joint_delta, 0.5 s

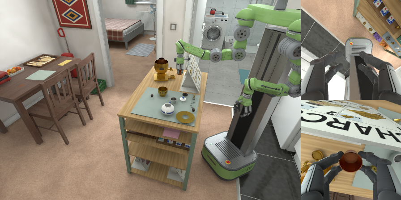R joints 38 -8 75 42 121 146 19, 420 -469 1043, -4 2 -100, 43 90 0, 34, tips 19 -25 145, 18 25 145, -18 24 145, -18 -25 146. L joints -22 -47 30 122 131 133 -117, 237 134 934, 0 0 -100, 0 -100 0, 40, tips 18 28 146, 18 -28 146, -18 -28 146, -18 28 146. Torso joints 841. Base. Camera 1245 814 1794, -31 -75 -58, -92 39 -2

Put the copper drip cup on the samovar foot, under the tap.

R653623423440548438387485t500507498i500489497m500490497r500511497 L499500500500500500501499t500500500i500500500m500500500r500500500 B500500500
